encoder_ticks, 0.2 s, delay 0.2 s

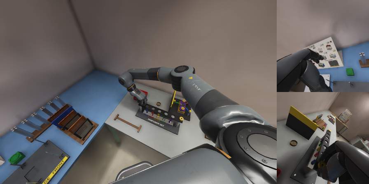R joints 74 34 -91 56 -89 107 -5, 521 -168 144, -5 -4 -100, -74 -67 6, 17, tips 17 29 122, 25 63 123, 6 62 124, -13 40 64. L joints 35 141 -62 111 -92 52 -101, 348 603 356, 0 0 -100, -23 -97 0, 96, tips 17 13 122, 29 -106 123, 6 -107 125, -18 -107 121. Torso joints 728. Base. Head -17 48. Camera 126 -23 721, 64 -20 -74, -30 -95 0
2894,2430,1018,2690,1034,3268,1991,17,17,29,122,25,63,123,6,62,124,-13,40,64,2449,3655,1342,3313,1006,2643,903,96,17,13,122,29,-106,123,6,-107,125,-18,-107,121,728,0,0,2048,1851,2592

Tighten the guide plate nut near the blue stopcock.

2791,2476,1150,2587,1237,3226,2403,2,21,56,113,24,51,120,6,44,116,-13,40,59,2449,3655,1343,3313,1006,2643,903,96,17,13,122,29,-106,123,6,-107,125,-18,-107,121,728,0,0,2048,1851,2592
